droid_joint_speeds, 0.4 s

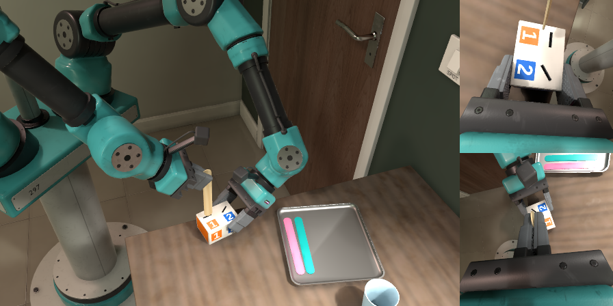R joints -12 31 128 -58 -15 20, 598 -63 188, 42 58 -69, 76 -64 -8, 1. L joints -8 63 77 36 66 52, 620 -3 32, -39 -72 -58, -88 47 0, 60. Camera 947 -518 773, -39 63 -67, 85 52 -1

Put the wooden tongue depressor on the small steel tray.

[-0.10, 0.01, -0.21, 0.73, 0.33, 0.04, 1.00, 0.00, 0.00, 0.00, 0.00, 0.00, 0.00, 0.47]
